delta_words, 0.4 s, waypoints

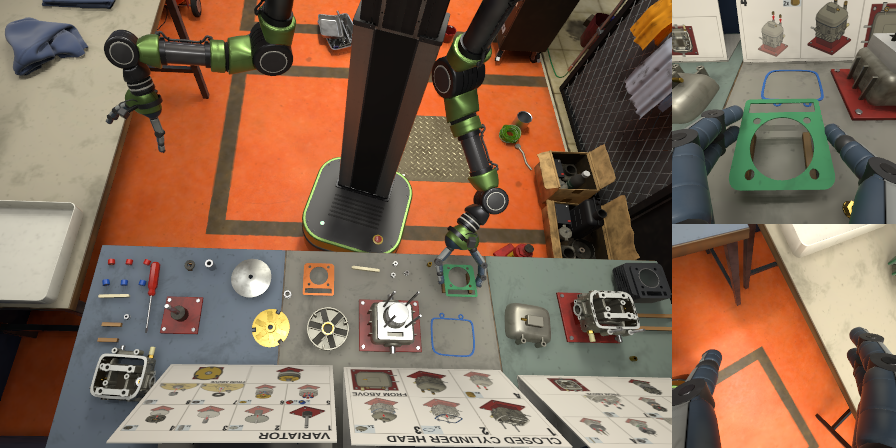R -514 893 665, -47 86 -21, -84 -36 40, 126, tips 0 -75 146, 12 74 147, -12 74 147. L 389 1023 292, -1 47 -88, -99 10 7, 83, tips 0 50 145, 12 -49 147, -12 -52 146. Base. Camera 1080, 4 91 41, 100 -4 0

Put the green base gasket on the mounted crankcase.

R right 0 tipaway 0 L left 61 up 143 near 35 tipaway 0 close 2t500499500i500500500m500502500
